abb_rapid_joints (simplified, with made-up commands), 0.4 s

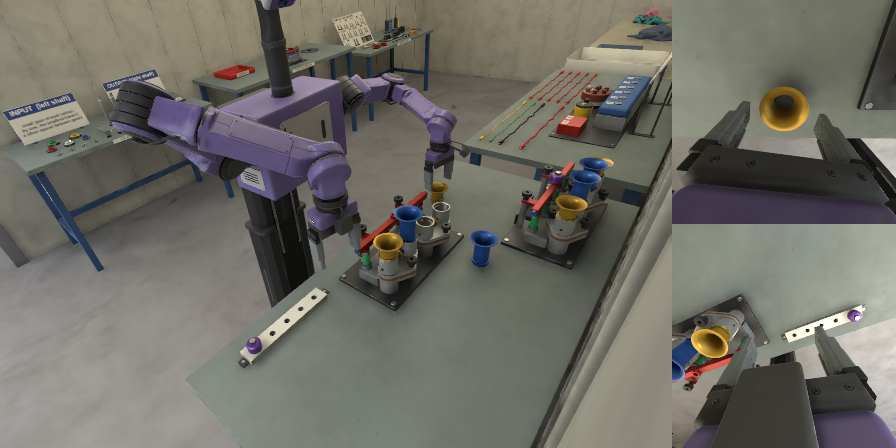R joints 158 43 22 118 -31 -77 74, 438 -261 249, 0 0 -100, -24 -97 0, 84. L joints 143 103 23 129 41 103 -11, 355 375 82, 0 1 -100, -22 -98 -1, 90. Torso joints 810. Base. Camera 876 -712 781, -56 58 -59, 77 64 -10
T_ROB_R: MoveAbsJ [158.2,42.7,22.0,117.7,-30.8,-77.2,73.8], v10, fine, tool0;
T_ROB_R: g_MoveTo 83.6;
T_ROB_L: MoveAbsJ [142.5,102.6,23.5,128.7,40.7,102.7,-11.4], v10, fine, tool0;
T_ROB_L: g_MoveTo 90.2;
Set_torso [810.4];
Set_base [0.0,0.0,0.0];

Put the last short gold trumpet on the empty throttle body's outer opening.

T_ROB_L: MoveAbsJ [142.4,102.4,23.3,128.4,40.8,102.5,-11.5], v10, fine, tool0;
Set_base [-0.1,0.0,0.0];
